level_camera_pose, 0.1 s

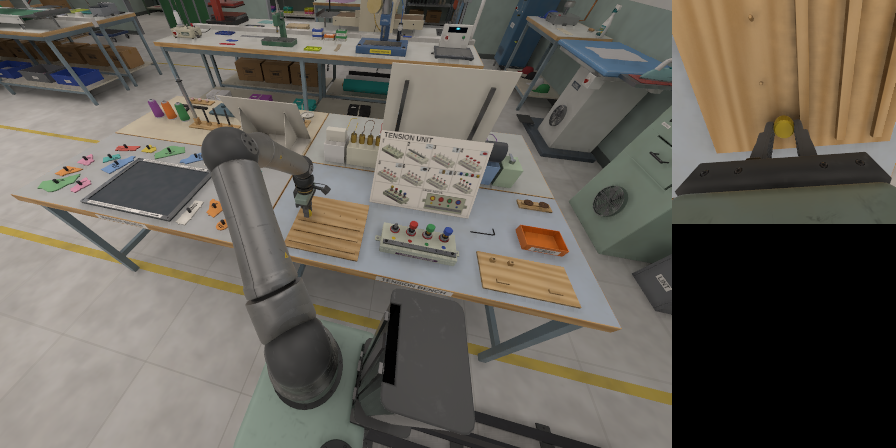R -117 705 659, 0 100 0, -24 0 -97, 27. Base. Camera 735, 0 77 64, 100 0 0
R471676415500600500476500403027 B500500500

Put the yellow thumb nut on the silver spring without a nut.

R472674414500600500478500403020
